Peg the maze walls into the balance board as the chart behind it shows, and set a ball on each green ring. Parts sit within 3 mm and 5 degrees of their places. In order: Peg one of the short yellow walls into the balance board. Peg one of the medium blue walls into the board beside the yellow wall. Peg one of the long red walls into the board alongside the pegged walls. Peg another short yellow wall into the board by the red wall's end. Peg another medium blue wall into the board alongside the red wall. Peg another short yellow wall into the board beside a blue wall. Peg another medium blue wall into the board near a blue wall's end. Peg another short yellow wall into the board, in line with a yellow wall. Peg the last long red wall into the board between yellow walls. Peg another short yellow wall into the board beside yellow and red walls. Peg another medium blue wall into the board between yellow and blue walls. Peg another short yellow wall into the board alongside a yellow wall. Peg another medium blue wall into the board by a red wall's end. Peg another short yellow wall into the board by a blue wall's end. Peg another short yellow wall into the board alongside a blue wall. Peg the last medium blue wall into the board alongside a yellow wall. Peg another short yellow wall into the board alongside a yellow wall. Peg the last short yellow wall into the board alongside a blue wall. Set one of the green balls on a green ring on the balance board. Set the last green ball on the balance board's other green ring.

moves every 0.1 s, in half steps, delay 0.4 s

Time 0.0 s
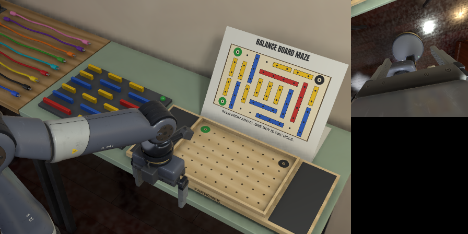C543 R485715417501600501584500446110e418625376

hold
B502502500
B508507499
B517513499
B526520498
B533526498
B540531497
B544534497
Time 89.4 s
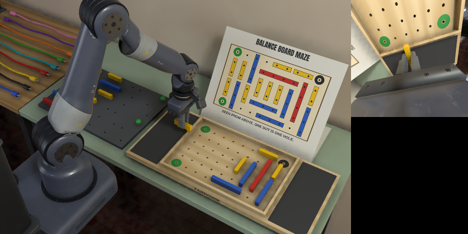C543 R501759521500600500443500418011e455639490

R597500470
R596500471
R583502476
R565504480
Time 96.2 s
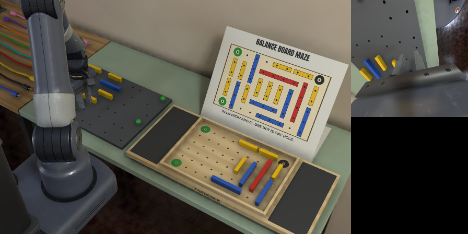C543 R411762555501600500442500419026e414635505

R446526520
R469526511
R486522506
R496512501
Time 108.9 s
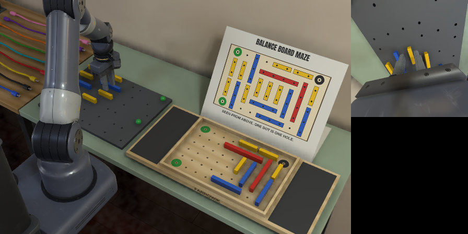C543 R431764580501600500441500419026e423645521

hold
hold
hold
hold
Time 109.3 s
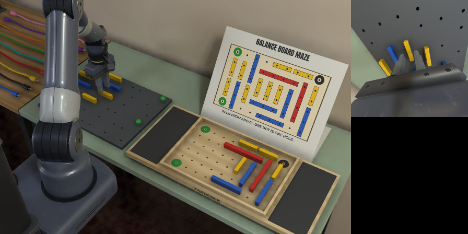C543 R426769584500600500441500419026e420649526

R503500497
R504500496
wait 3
R501514499
R503530497
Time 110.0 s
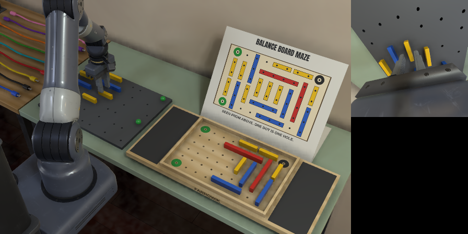C543 R427769583500600500441500419026e421649526

R503532497
R500526497500498500500
R500514497
hold
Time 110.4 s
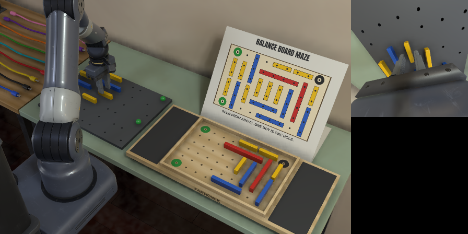C543 R427772583500600500441500419026e421650527

hold
R501498499500500500474
hold
R500498497
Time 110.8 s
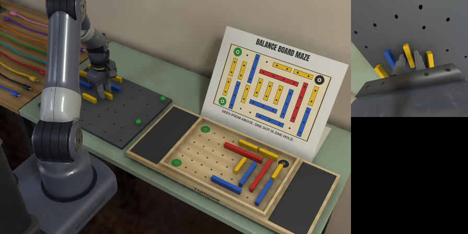C543 R427776583500600500442500418026e421653530

hold
R500494497
R500480497
R501464499
R507450493500494500500
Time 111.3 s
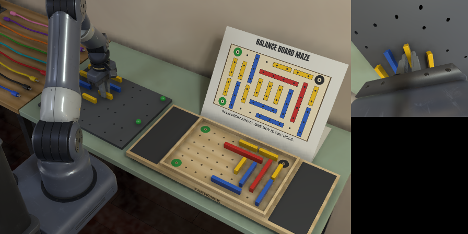C543 R427776583500600500442500418011e421653530

R518442484500486500500
R539444466500478500500
R558452450499472501500
R572468436499468501500
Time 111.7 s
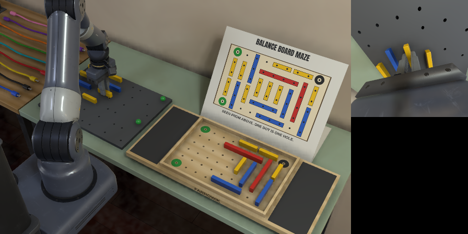C543 R427774583500600500442500418011e421651528

R580486430500468500500
R586494425500468500500
R584498426500468500500
R583500427500468500500
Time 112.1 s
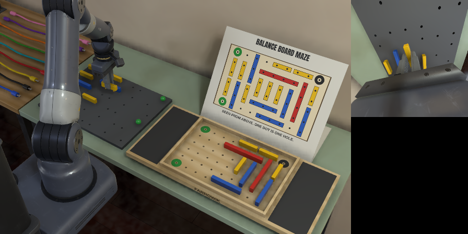C543 R435761577500600500456500410011e424643518

R584500429500468500500
R583498427500468500500
R582498429499468499500
R586500427499468499500
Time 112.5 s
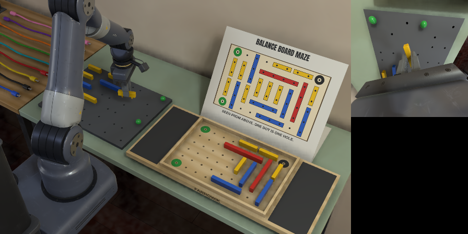C543 R453759561500600500479500402011e432638508

R584500429500468500500
R583500427500468500500
R583498427499468499500
R583500430499468499500
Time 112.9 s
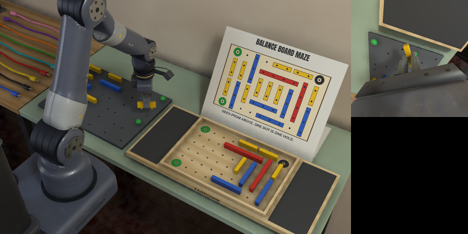C543 R472759545500600500503501400011e440636500

R584500429500466500500
R584500429500466500500
R583498430499468499500
R583500430499468499500
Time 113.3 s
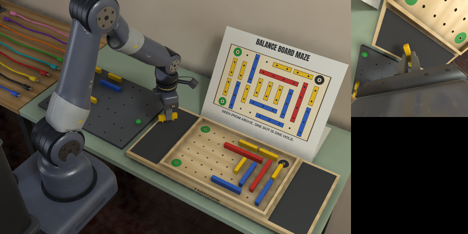C543 R490759529500600500527500404011e448637494

R582500429500468500500
R583500427500468500500
R582500432500468500500
R570502440500468500500
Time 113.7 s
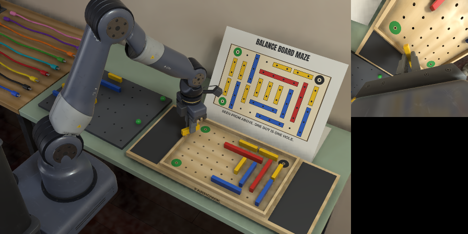C543 R509759514500600500550500413011e458639487

R555504453500470497500
R538508467500476497500
R524510479500482500500
R513506490500490500500
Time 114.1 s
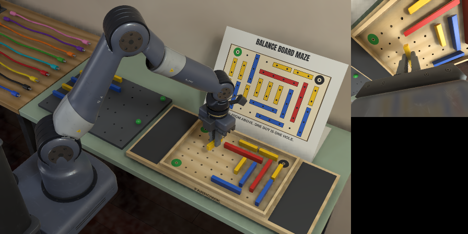C543 R525759500499600500567501426011e468644480

hold
hold
hold
hold
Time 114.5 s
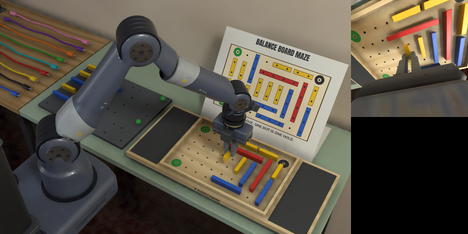C543 R537761490500600500582500443011e474648477

hold
R496500501
hold
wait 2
R497514500
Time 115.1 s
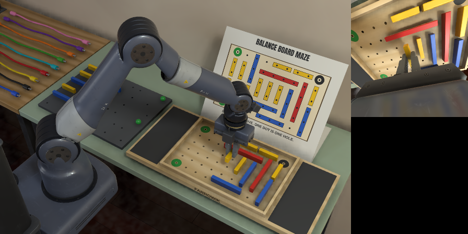C543 R537761490500600500583500444011e474648477

R497528500
R497530500
R499524499
R500522500
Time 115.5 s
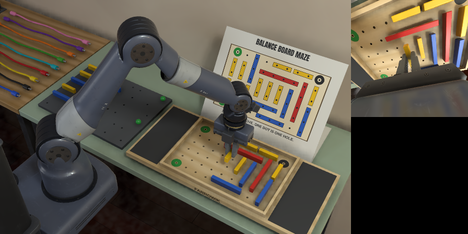C543 R537761490500600500583500444011e474648477

R500518500
R497510500
hold
hold
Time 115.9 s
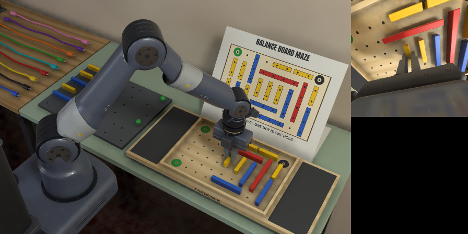C543 R537768490500600500583500444011e477651478

R499502499500500500510
R499502499500500500508
hold
hold
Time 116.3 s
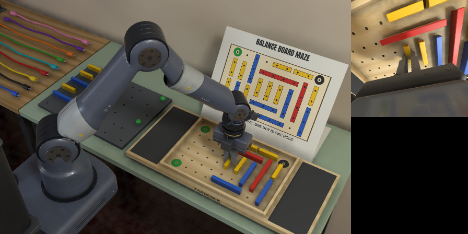C543 R537770490500600500583500444011e478652478

R499486501
R499464501
R492454509500504500500
R473466524500510500500
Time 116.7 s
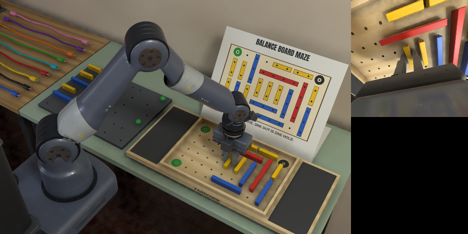C543 R537770490500600500583500444019e478652478

R455482543500516500507
R442490555499524501500
R432496565500528500500
R428498570500530500500
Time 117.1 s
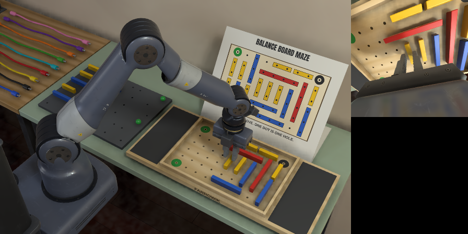C543 R536764491500600500582500443019e475649478

R428498570500530500500
R425500573500530500500
R425500573500530500500
R427498571500528500500
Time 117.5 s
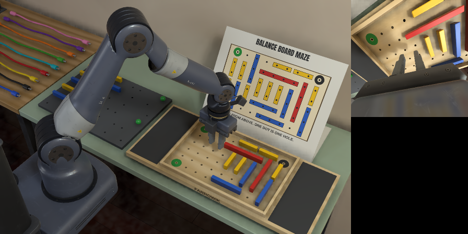C543 R524762503500600500571500430026e467644483

R424498571500530500500
R427500571501530501500
R427500571501530501500
R428498570500530500500
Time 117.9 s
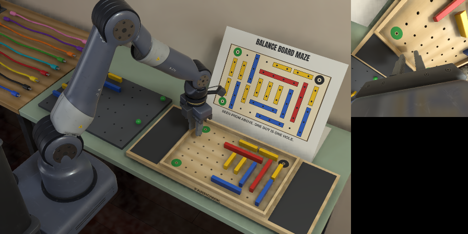C543 R508762519501600500553499415026e459641491

R427498571500530500500
R425500573500530500500
R427500571503530500500
R428500570503530500500
